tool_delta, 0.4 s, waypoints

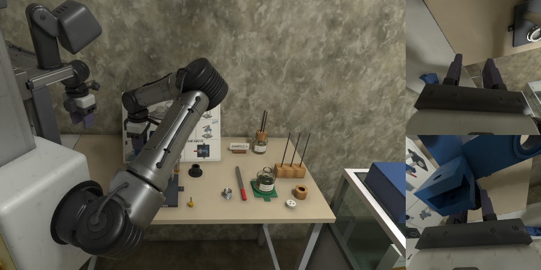R -195 581 867, 0 100 0, -16 0 -99, 27. L -388 504 875, 0 100 0, 90 0 -43, 42. Base. Camera 763, 3 52 85, 100 -6 0

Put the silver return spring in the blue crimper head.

R500500500500500508473 L500500500 B500500500
